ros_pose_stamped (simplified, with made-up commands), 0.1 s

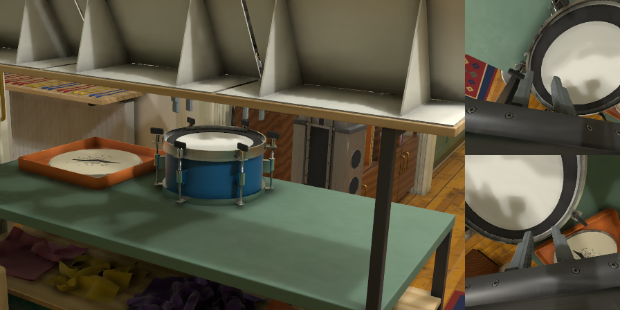R 491 -80 1027, 0 0 -100, 97 -23 0, 30. L 423 100 1026, 0 0 -100, 43 -90 0, 30. Base. Camera 1732 1101 1386, -75 -61 -27, -64 77 3
right_pose: {position: {x: 0.4912, y: -0.0799, z: 1.0269}, orientation: {x: 0.784, y: 0.621, z: 0.002, w: 0.001}}
right_gripper: {position: 0.0302}
left_pose: {position: {x: 0.4230, y: 0.1000, z: 1.0255}, orientation: {x: 0.975, y: 0.221, z: -0.003, w: 0.002}}
left_gripper: {position: 0.0297}
base: {forward: 0.0000, left: 0.0000, turn_left: 0.000}

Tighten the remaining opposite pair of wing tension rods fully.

right_pose: {position: {x: 0.4581, y: -0.0985, z: 1.0168}, orientation: {x: 0.787, y: 0.616, z: 0.001, w: 0.001}}
left_pose: {position: {x: 0.4672, y: 0.1224, z: 1.0164}, orientation: {x: 0.913, y: 0.407, z: 0.000, w: -0.002}}
